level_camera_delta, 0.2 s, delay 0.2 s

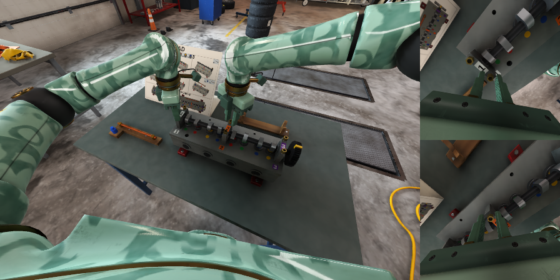R 76 363 360, 0 100 0, 61 0 -79, 24. L -122 364 386, 0 100 0, 14 0 -99, 24. Base. Camera 530, 0 80 59, 100 0 0

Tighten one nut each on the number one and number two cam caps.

R500501500500426500500 L500500501500427500500 B500500500
